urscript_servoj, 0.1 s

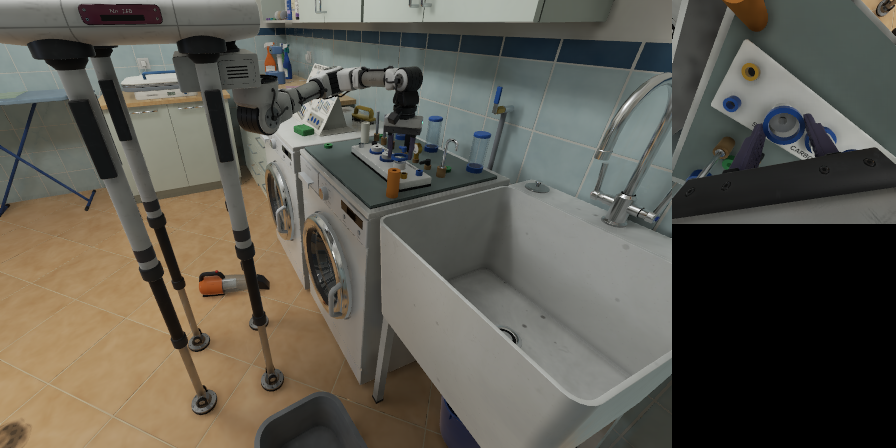R joints -35 98 80 114 -101 -96 51, 645 -174 940, 0 0 -100, -75 66 0, 54. Torso joints 585. Base. Camera 78 -1023 1307, 31 78 -53, 93 -38 -1
servoj([-0.6025, 1.7071, 1.3963, 1.9861, -1.7710, -1.6755, 0.8878])
rq_move(130)
set_torso([0.585])
set_base([0.000, 0.000, 0.0000])

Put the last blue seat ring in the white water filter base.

servoj([-0.6005, 1.7028, 1.4015, 1.9874, -1.7650, -1.6718, 0.8859])
rq_move(153)
